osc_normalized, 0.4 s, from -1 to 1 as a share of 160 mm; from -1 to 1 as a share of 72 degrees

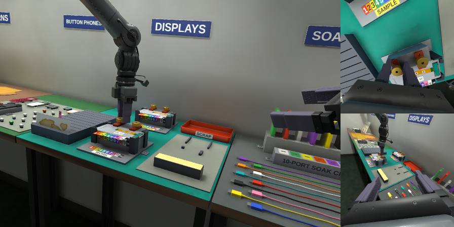R 173 -90 250, 69 68 -26, 72 -58 38, 94. L 421 393 81, 0 0 -100, -61 -79 0, 33. Base. Camera -270 28 316, 93 26 -25, 29 -95 10

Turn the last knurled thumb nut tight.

[0.000, 0.000, 0.000, 0.000, 0.000, 0.000, -1.00, -0.154, 0.057, 0.000, 0.000, 0.000, 0.000, 0.29, 0.000, 0.000, 0.000]
